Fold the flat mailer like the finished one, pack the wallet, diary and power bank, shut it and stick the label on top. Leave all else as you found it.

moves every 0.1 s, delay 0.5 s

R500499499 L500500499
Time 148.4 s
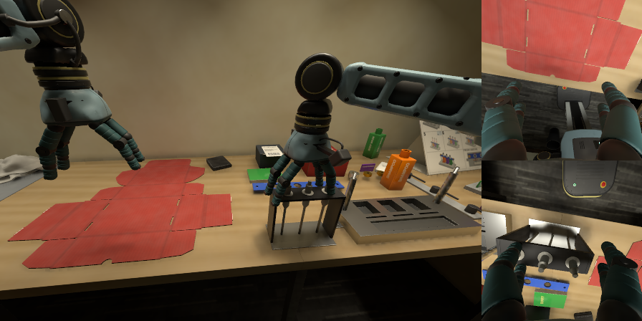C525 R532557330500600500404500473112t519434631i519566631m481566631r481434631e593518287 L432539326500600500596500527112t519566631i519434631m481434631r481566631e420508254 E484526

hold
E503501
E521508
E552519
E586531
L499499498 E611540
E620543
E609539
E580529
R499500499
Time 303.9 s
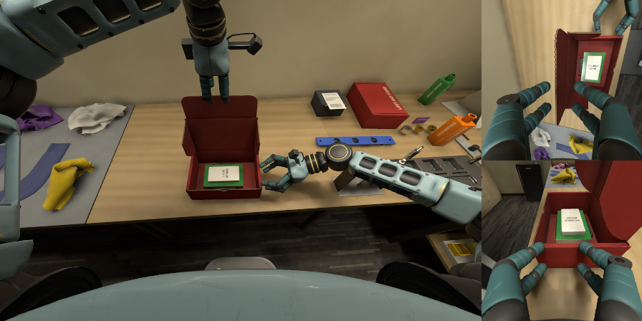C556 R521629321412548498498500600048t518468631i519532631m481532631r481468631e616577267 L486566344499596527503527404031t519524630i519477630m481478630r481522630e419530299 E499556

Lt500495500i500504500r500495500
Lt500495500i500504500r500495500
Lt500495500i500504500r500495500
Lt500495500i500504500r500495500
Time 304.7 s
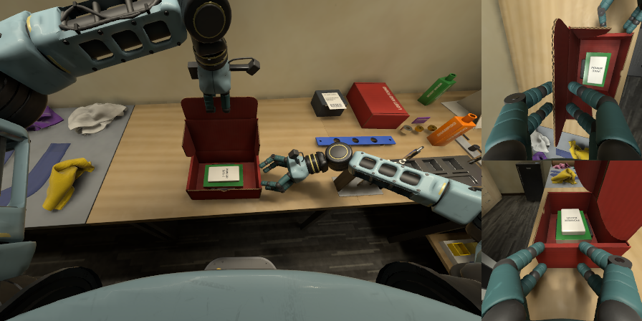C556 R521629321412548498497500600048t519468631i519532631m481532631r481468631e616577267 L486575345499596528503528404015t519516631i519484631m481479631r481514631e417534300 E499556

Lt500499500i500501500m500501500r500499500
Lt500495497i500509496m500510497r500491496
Lt500490494i500517491m500518494r500484491
L500501499501501500500t500487492i500522487m500522491r500479487
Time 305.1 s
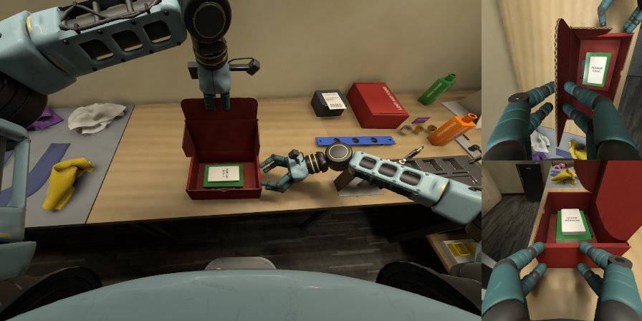C556 R521629321412548498497500600048t519468631i519532631m481532631r481468631e616577267 L486575345499596528503528404006t519510631i519488631m481479631r481508631e417534300 E499556

L500501496507501501500t500489494i500522487m500516493r500481488
L500501491515501501500m500512495
Rt497495500 L500502487521500501500i500522488r500482489e486493492
L500503485523500500500
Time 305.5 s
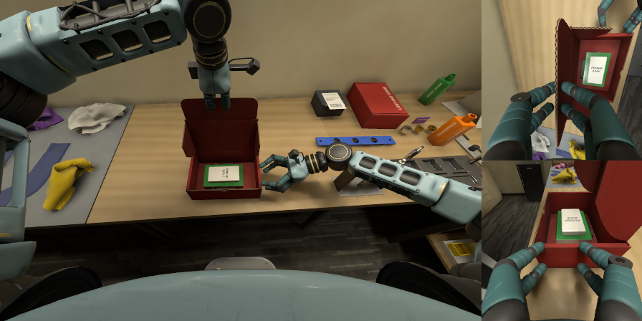C556 R521629321412548498497500600048t519468631i519532631m481532631r481468631e616577267 L486575345499596528503528404000t519506630i519490631m481483630r481505631e417534300 E499556

L500505483523500501500m500512494
L500507482523501501500
L500510481520501501500
L500513482518501501500t500492496i500522488m500514493r500483490
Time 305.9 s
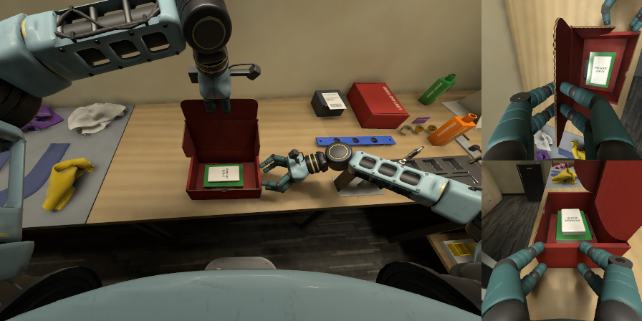C556 R521629320412548497497500600048t519468631i519532631m481532631r481468631e616577267 L486575344498593537503537407000t519504629i519490631m481489628r481504630e416534299 E499556

L500516484514500501500
Ri500500501 L500519486512500501500
Rt497494501 L500522489510500501500t500494497m500516492r500485492
L500524491509501501500t500493497m500515494r500485492
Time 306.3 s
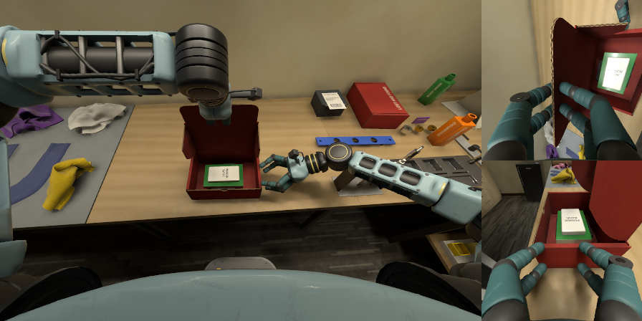C556 R521629321412548498498500600049t519468631i519532631m481532631r481468631e616577267 L486576339498579561503561421000t519503629i519490631m481488629r481503629e412532297 E499556

Rt497493501 L500527494508501501500e510507506
L500528497509500501500
Ri500499501 L500526498509500501500t500492496m500513494r500484490
Rt497493501 L500525498509500501500t500493496i500518492m500510496r500487492
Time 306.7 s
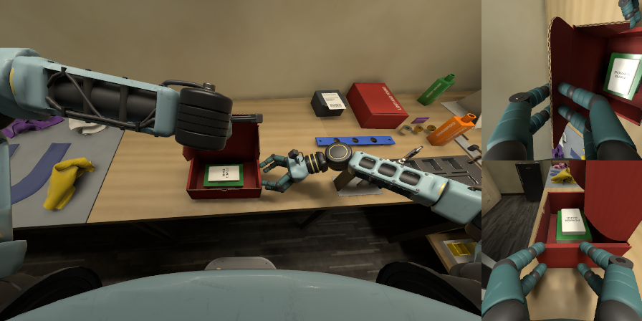C556 R521629321412548498498500600049t519469631i519533631m481532631r481468631e616578268 L487579333498567575502575434000t519501627i519488631m481486629r481500628e412532298 E499556

L500524497t500497498i500506498m500503499r500495497
L500523496500500501500t500500499i500499500m500498500r500500499
L500520497494500501500t500501499i500497500m500496500r500502499
L500516499490500501500t500503499i500495500m500495501r500503499
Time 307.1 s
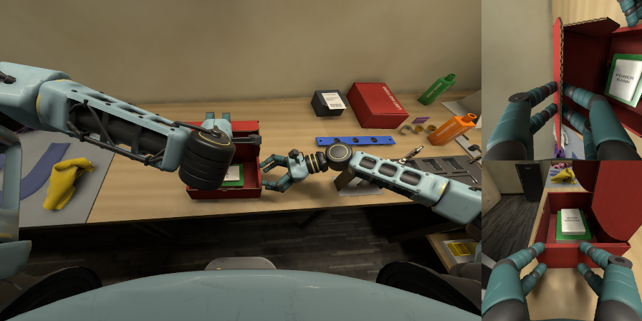C556 R521629321412548498498500600048t518468631i519533631m481532631r481468631e616577268 L487586330498557582502582443000t519503628i519488631m481488628r481502629e415534299 E499556

L499513501488499501500t500520501i500485500m500481502r500521500
L499508501486499501500t500530500i500479499m500472501r500531499
Ri500501500 L499493496480499501500t500526501i500480498m500471500r500527500e488491494
L500475491475500500500t500511501i500486498m500476499r500513501e484483490
